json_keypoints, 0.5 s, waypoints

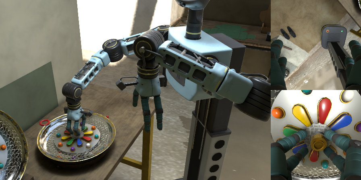R 560 -108 104, 0 -1 -100, 50 86 -1, 30, tips 19 -23 131, 19 23 131, -19 23 131, -19 -23 131. L 354 324 457, 0 0 -100, 0 -100 0, 112, tips 19 66 131, 19 -66 131, -19 -66 131, -19 66 131. Base. Camera 567 944 919, -24 -83 -50, -96 27 1
{"right": {"points": [560.8, -106.9, 224.0, 547.8, -129.2, 104.2, 573.0, -86.0, 103.8], "thumb": [18.7, -23.1, 131.1], "index": [18.6, 23.0, 131.0], "middle": [-18.6, 22.7, 131.0], "ring": [-18.6, -22.9, 130.9]}, "left": {"points": [354.0, 324.0, 576.8, 353.7, 258.0, 456.8, 353.6, 389.7, 456.7], "thumb": [18.6, 66.1, 131.1], "index": [18.6, -66.1, 131.0], "middle": [-18.6, -66.1, 131.0], "ring": [-18.6, 66.1, 131.0]}, "base": [0.0, 0.0, 0.000]}

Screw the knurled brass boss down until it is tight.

{"right": {"points": [562.3, -104.0, 224.6, 549.6, -126.3, 104.8, 574.8, -83.1, 104.5], "thumb": [18.7, -23.2, 131.1], "index": [18.6, 22.3, 131.2], "middle": [-18.6, 22.3, 130.5], "ring": [-18.6, -22.9, 131.1]}, "left": {"points": [353.1, 324.9, 576.7, 352.9, 259.0, 456.8, 352.9, 390.7, 456.7]}}
